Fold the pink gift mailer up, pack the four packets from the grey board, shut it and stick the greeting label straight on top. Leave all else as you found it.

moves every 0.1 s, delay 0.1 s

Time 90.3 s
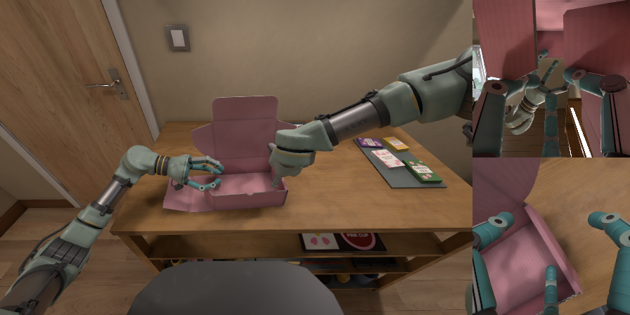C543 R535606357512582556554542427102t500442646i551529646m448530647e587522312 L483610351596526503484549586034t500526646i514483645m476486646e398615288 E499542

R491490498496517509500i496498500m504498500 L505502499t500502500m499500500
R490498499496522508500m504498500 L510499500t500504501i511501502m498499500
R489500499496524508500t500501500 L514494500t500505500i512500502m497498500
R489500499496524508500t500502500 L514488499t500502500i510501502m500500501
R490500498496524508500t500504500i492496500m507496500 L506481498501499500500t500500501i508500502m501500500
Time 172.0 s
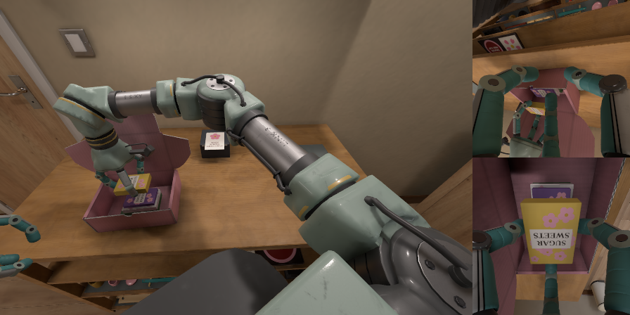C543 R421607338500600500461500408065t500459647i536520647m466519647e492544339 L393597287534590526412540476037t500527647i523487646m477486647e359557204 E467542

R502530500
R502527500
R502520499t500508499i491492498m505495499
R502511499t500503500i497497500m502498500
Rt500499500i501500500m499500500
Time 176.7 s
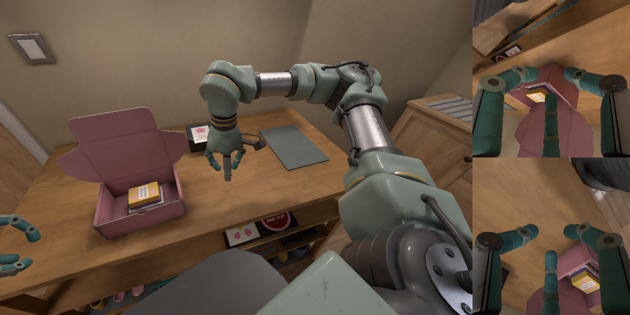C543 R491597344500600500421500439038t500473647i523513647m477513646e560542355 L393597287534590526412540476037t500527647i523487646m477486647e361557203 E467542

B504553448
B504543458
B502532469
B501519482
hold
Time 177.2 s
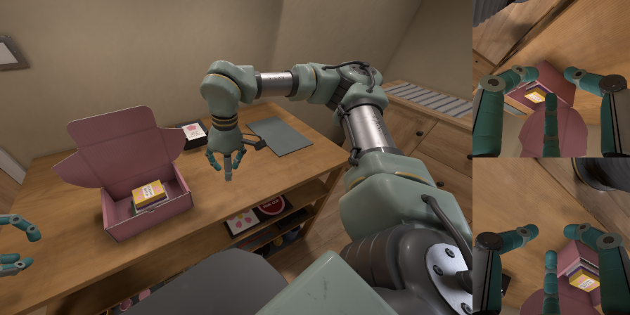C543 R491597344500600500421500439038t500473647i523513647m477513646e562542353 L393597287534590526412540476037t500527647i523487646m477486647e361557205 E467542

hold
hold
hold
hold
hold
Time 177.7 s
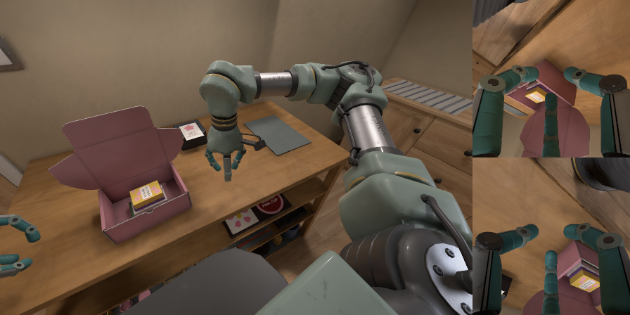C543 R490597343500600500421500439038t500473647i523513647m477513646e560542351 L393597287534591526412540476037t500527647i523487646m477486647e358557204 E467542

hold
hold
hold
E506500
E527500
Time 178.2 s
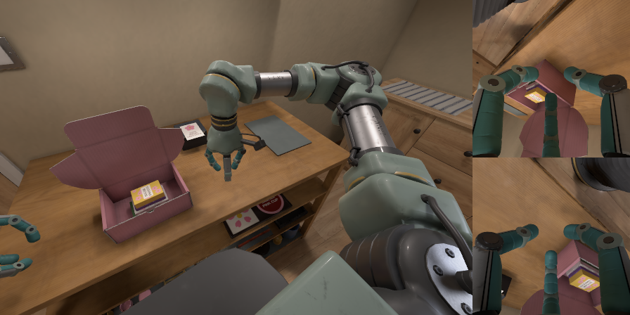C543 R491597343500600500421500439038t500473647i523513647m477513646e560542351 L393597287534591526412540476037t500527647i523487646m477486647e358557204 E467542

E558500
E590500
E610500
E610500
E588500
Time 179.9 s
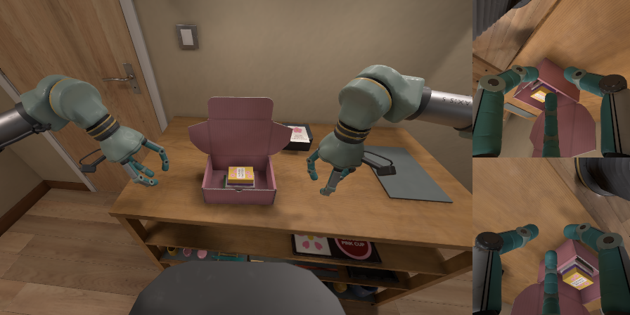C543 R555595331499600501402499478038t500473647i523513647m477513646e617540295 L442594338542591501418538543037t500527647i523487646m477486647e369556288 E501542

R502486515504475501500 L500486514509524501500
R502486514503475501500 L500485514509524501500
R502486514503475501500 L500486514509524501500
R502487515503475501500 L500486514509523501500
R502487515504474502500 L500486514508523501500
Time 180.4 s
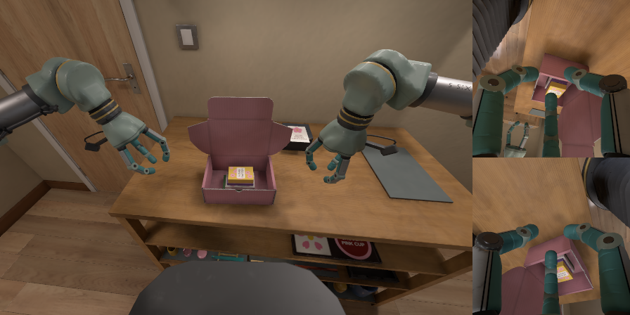C543 R556590337496600505416500446038t500473647i523513647m477513646e616537295 L442589344541591498437530572037t500527647i523487646m477486647e372552293 E501542

R503487515504474502500 L500485514508523501500
R503486515504474502500 L500485514509524501500
R503486515504475501500 L500486514509524501500
R502486515504475501500 L500486513509524501500
R502487515504475501500 L500486514509524501500
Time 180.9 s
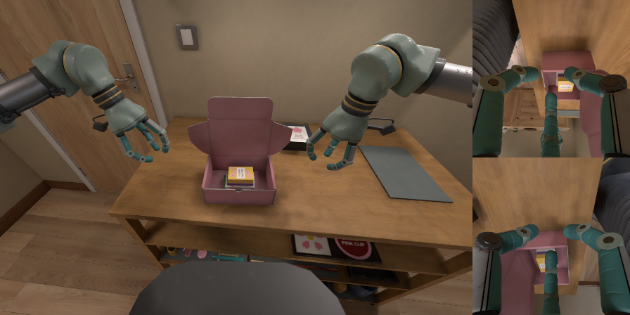C543 R557585344492599508439501421038t500473647i523513647m477513646e616534294 L442584350539592496463520591037t500527647i523487646m477486647e377547298 E501542

R502487515503475501500 L500486514509523501500
R502487515503475501500 L500485514509523501500
R502486515504475501500 L500486513508523502500
R502486515504475501500 L501485513509524501500
R502486515504474501500 L502486514509524501500
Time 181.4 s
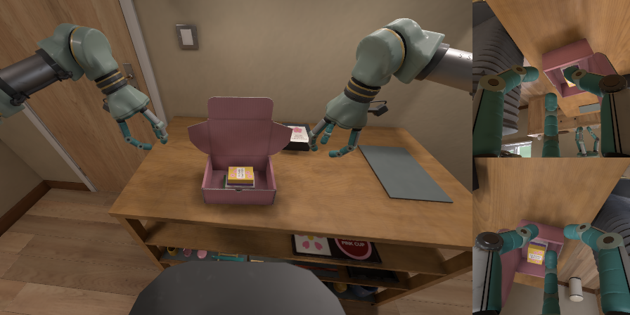C543 R557580350487599509470505405038t500473647i523513647m477513646e614532295 L441579356536593494494508599037t500527647i523487646m477486647e382542301 E501542

R502487515504474501500 L503487514509524501500
R501487515504474501500 L503488514509524501500
R500488515504475501500 L504488514508524501500
R499488516504475501500 L505489515508524501500
R497489516503475501500 L507490515509523501500
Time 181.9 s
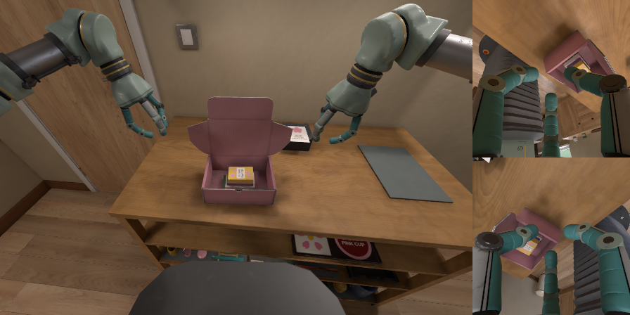C543 R558575356483598509504509401038t500473647i523513647m477513646e612530296 L442574362532594494527497596037t500527647i523487646m477486647e388536305 E501542

R496490516503475501500 L509491515509523501500
R494492516503475501500 L511493516509523501500
R491492517504474502500 L514493516509524501500
R489494518504474502500 L518495517509524501500
R487495518504474502500 L521497517509524501500
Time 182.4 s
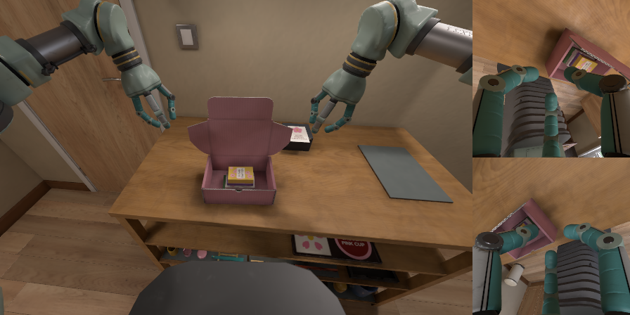C543 R555572363479598506537514408038t500473647i523513647m477513646e606527300 L446572369529595495556487582037t500527647i523487646m477486647e396532310 E501542

R484497518504475501500 L523499518509524501500
R482498518504475501500 L525501519509523501500
R479499519504475501500 L526501519509523501500
R477500519504475501500 L525501517508522501500
R476501520504475501500 L518500512506516501500
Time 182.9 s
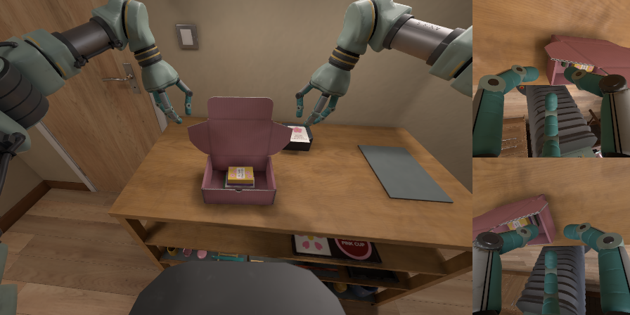C543 R549572371475597502566519427038t500473647i523514647m477513646e597527307 L456572377527596497579480558037t500527647i523487646m477486647e408530315 E501542

R477501518503476501500 L510500506
R483501513503482501500
hold
R496499501
hold
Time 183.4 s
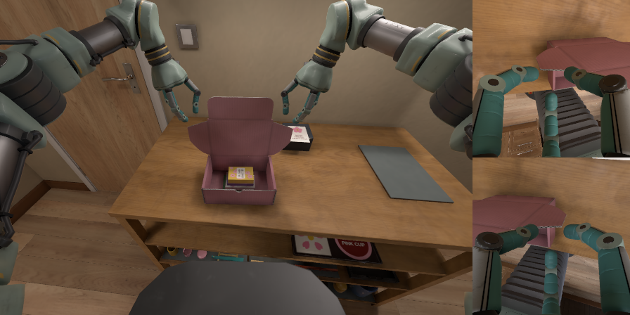C543 R542572377474597499582522447038t500473647i523514647m477513646e585527313 L459572379526597498585478548037t500527647i523487646m477486647e414530317 E501542

R500498498500500500500
R500499498
hold
R498506498 L501506498
R495518498 L505518497
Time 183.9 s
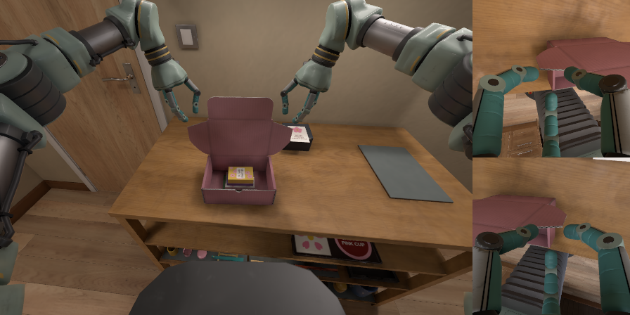C543 R542572377474597499582522448038t500473647i523514647m477513646e584527313 L459572379526597498585478548037t500527647i523487646m477486647e414530317 E501542

R492529498 L508529496
R490536499 L510536496
R491531499 L509531497
R494520498
L502508498
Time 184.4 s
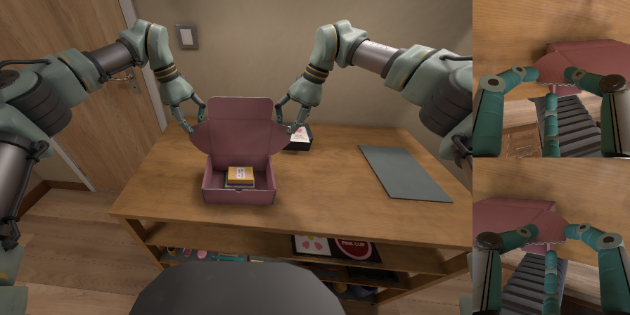C543 R538584377474597499582522448038t500473647i523514647m477513646e586533314 L462584379526597498585478548037t500527647i523487646m477486647e412536318 E501542

hold
Rt500505500i496497500m504498500 Lt500494500i496502500m504503500
L500499498
Rt500505500i496497500m504498500 Lt500494500i496502500m505503500
Rt500505500i496497500m504498500 Lt500494500i496502500m505503500
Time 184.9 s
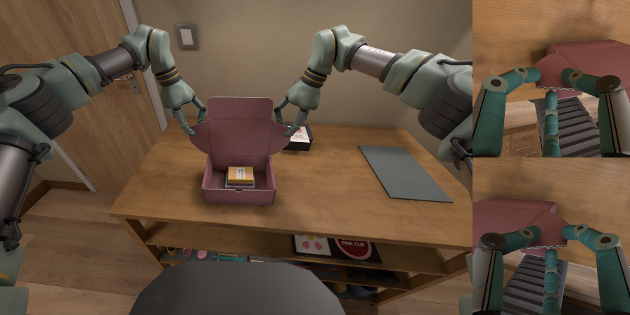C543 R538585377474597499582522448031t500477647i520511647m480512646e586534315 L462585379526597498585478548030t500522647i520488646m480489647e412537319 E501542

Rt500505500i496498500m504498500 Lt500494500i496502500m505503500
Rt500505500i495498500m504498500 Lt500494500i496502500m505503500
Rt500505500i495498500m504498500 Lt500494500i496502500m505503500
Rt500505500i495497500m504498500 Lt500494500i496503500m505503500
Rt500505500i495497500m504498500 Lt500494500i496503500m505503500
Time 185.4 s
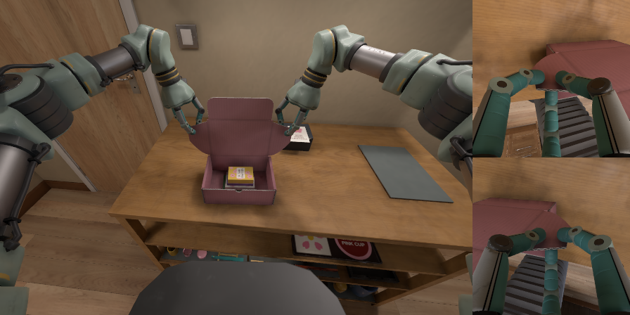C543 R538585377474597499582522448018t500484647i514508647m485509647e586534314 L462585379526597498585478548015t500514647i515491647m487492647e412537319 E501542

Rt500505500i495497500m504497500 Lt500494499i496503500m505503499
Rt500505500i495497500m504497500 Lt500494499i496502500m505503499
Rt500505500i495497500m504497500 Lt500499499i496502500m501500499
Rt500505500i495497500m505497500 Li495502500
Ri497498499m501499499 Li495503500
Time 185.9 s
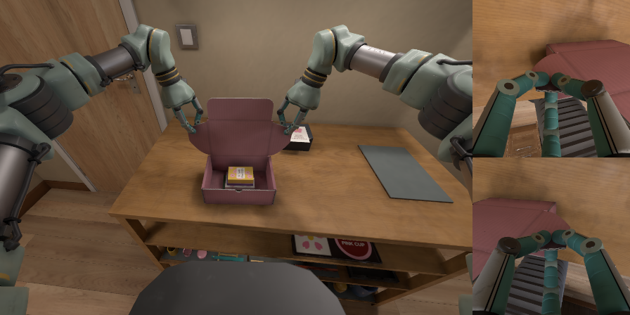C543 R538585377474597499582522448005t500491647i508504647m489506647e586534314 L462585379526597498585478548006t500509647i510494647m490494647e412537319 E501542

Rt500505497i493496495m508496495 Li495503500
Rt500509494i487493491m514492491 Lt500497499i497502498m504503498
Rt500512492i484491488m518490489 Lt500492496i491505493m510506494
Rm516491490 Lt500488493i486508489m516509490
Rt500512493i484491489m516491490 Lt500488493i485508489m517510489
Lt500492496i491505494m511506494
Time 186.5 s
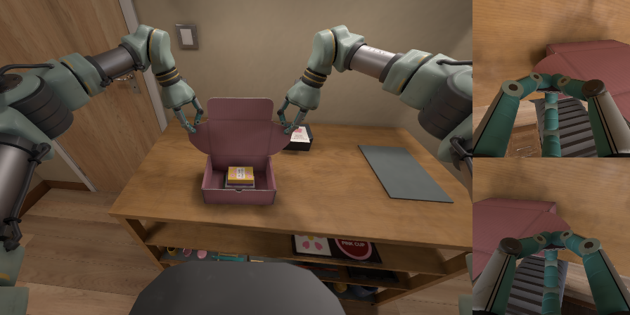C543 R538585377474597499582522448000t500493646i506503646m491505646e586534314 L462585379526597498585478548000t500507645i506497645m491495646e412537318 E501542

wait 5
R499498498
hold
hold
R499498493501507500500 L500498494501492500500
R498499489502515500500 L501499489502484500500
R498499484503523500500 L502499484503477500500
R497499483503526501500 L502499482503474499500i490505494m511507494
R497499482503526501500m516490490 L502499482503473499500
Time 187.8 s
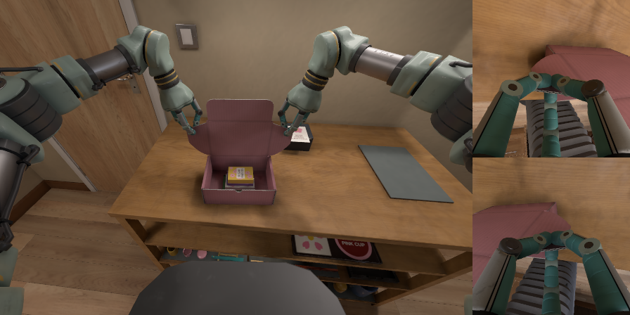C543 R538585374475597505573523436000t500494646i506503646m491506646e591534312 L462585376525597504576477561001t500507645i507497646m491494646e407538317 E501542

R496499483503526501500 L503499483503473499500t500492496i488506493m511509493
R495499484503526501500m515489490 L505500484503474499500t500491495i486507491m512510491
R493499485503526501500i483492489m514489490 L507500485503474498500t500490494i484507489m513511490
R492500485503526502500 L508500484503474498500t500490494i484507490m513512491
R490500485503526502500 L509500484503474498500i484506490m512512491
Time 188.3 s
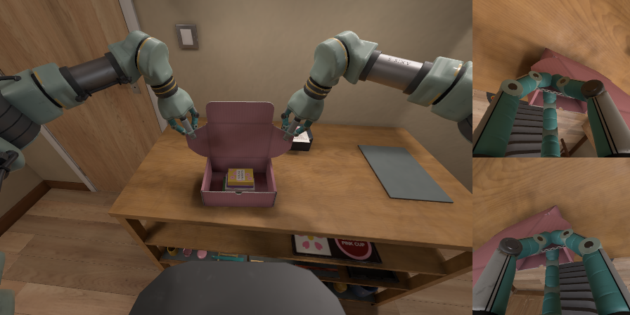C543 R537585369478596518546527415000t500494646i507502646m492507646e599535308 L463585371523596518549473583000t500506645i507498646m493493645e399540313 E501542

R490500485503526502500m513488491 L509500484503474498500
R489501485503526502500 L510500485503474498500
R489501487504526502500i483492489 L510501486503474497500
R489502488504526503500 L511502487503474497500
R488502488504526503500 L511502488504474497500
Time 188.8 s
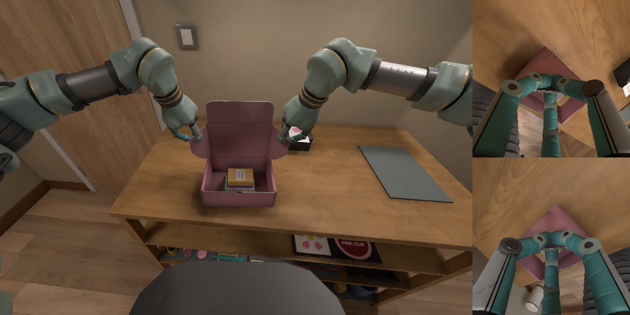C543 R534586364484594529513532406000t500494646i506503646m492506646e601535307 L466586366517594529516468593000t500507645i506497645m492494645e396541312 E501542

R488503489504526504500 L512503488504475497500
R488503489504526503500 L512503488504475497500
R488504490504526503500 L512503489504475496500
R487504491504526504500 L512504490504474496500
R487504492504526504500 L513504491504474496500
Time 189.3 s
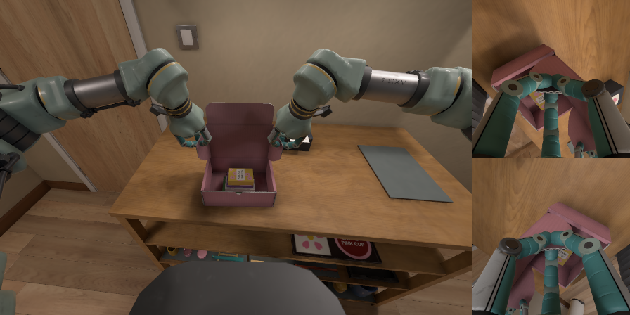C543 R530586361492592539478537410000t500493646i506503646m491505646e599535308 L469587362510592539482463591000t500507645i506498645m492495645e399542314 E501542

R487505493504526505500 L513504492503474496500
R487505493504525504500 L513505492503475495500
R488507491505523505500 L512507490505477495500t500489494i486507491m512511492
R490511487507519504500 L510511487507481495500
R493518482511512503500 L506518481511488497500
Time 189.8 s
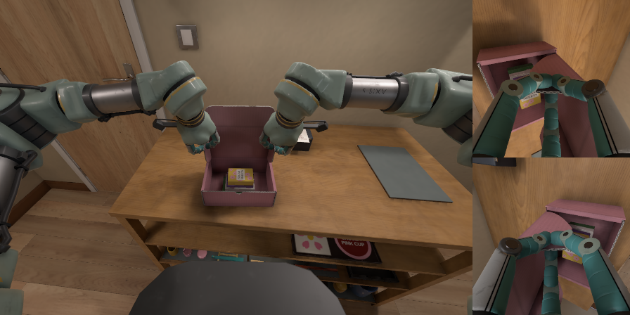C543 R526588358501589546447539425000t500493646i506503646m491505646e593535312 L474588359501589546450461577000t500507645i506498645m491495646e404542317 E501542

R497525477514505501500m513490491 L502525477514495498500m515509490
R500531475517498499500 L499531475517502501500e494509499
R502532476517494497500e501513502 L497531476517506502500e496504499
R502524482513494497500 L498523482513506503500e499500500
R501514489m516491490 L499513489
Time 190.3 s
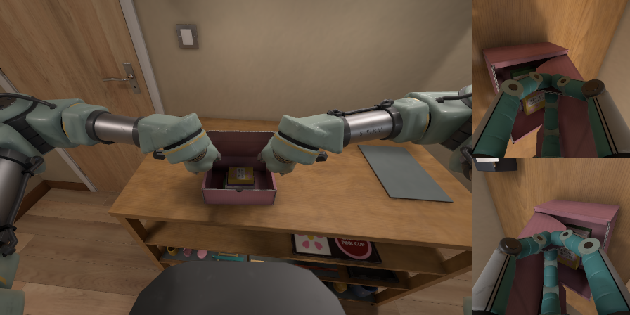C543 R525597350502578563443553437000t500493646i506503646m491505646e593539313 L474597351500578563446447566000t500507645i506498645m492495646e404545317 E501542

hold
L500502498
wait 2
Lt500494497i493504496m508505496
Lt500501500i499500500m501500500
Lt500502500i501499500m499499500
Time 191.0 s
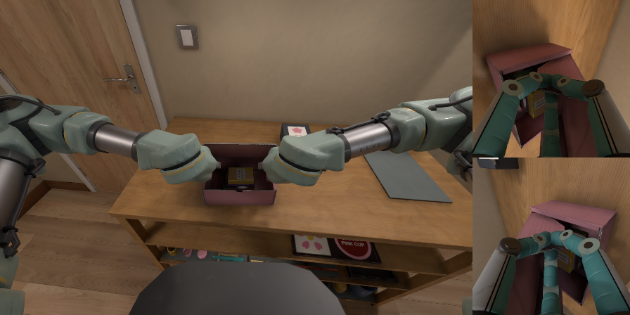C543 R525600348502575566446556438000t500493646i506503646m491505646e592540314 L474600349501575566448444565002t500509646i507498646m491495646e405545317 E501542

Lt500503500i502498500m498499500
Lt500503499i503498499m497498499
Lt500507500i507495500m494497500
Lt500508501i508494501
Lt500508502i508493502m497498501
Lt500506501i506494501
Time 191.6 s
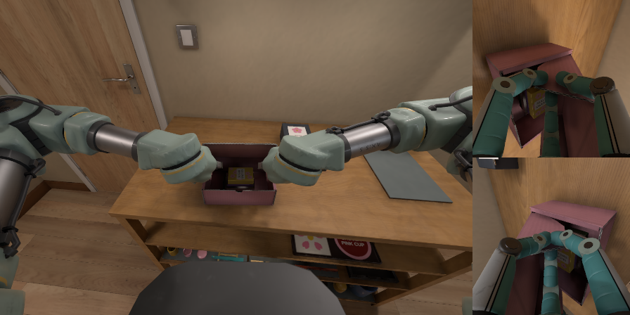C543 R525600348502575566446556438000t500493646i506503646m491505646e592540313 L474600349501575566448444565017t500517646i514494646m485492646e404545317 E501542

Lt500501501i504495501
L500494495t500499500e500493499
L500486487t500498500i500498500e501481498
L497479481i498500500e499474495
L492477479i497502500e493475492
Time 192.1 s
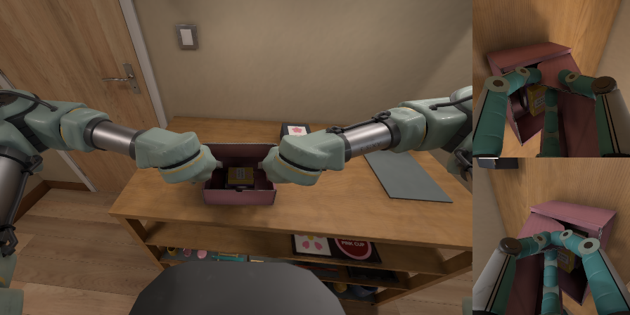C543 R525600348502575566446556438000t500493646i506503646m491505646e592540313 L474598348501575566449444565023t500519647i519488647m485491647e405543317 E501542

L481482484i497503500e480485487
L467488490e464494479
L454491496499499499500t500509500i506497500m492496500
R499499499 L445490500497498499500t500517500i514492500m485491500
L449483502492495498500t500524500i521488500m478488500
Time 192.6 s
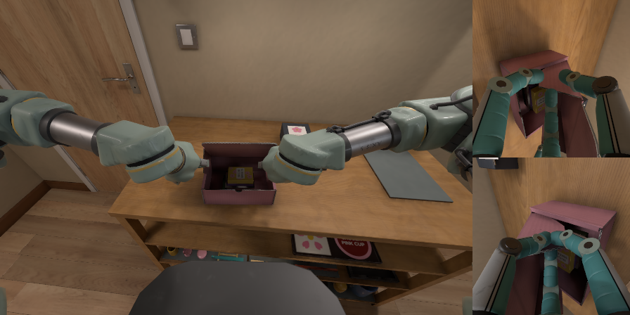C543 R525599348502575566446556438000t500493646i506502646m491505646e592540313 L463592343501576566448444565027t500522647i519489647m482490647e396536311 E501542

L464475502487491497500t500526500i524486500m476486500
L481468502482488496500t500527500i525485500m475485500
L494464501479486496500t500521500i520488500m480488500
L501463501478486495500t500513499i513493499
L505464500478486495500
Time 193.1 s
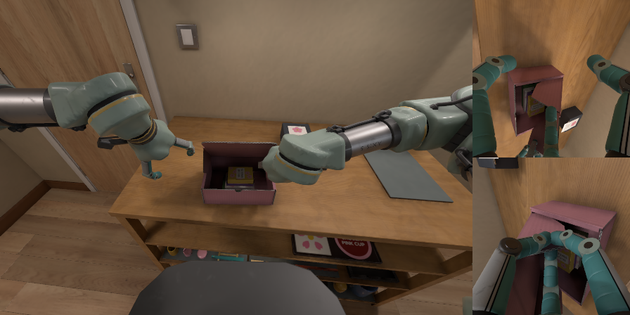C543 R525599348502575566446556438000t500493646i506502646m491505646e593540313 L452582344497587549437460567102t500560647i551470647m449470647e384533301 E501542

Ri484492490 L511465499478486495500
L518466498478486495500
L530469498479486495500
L545474496480487495500
L559479496482488496500
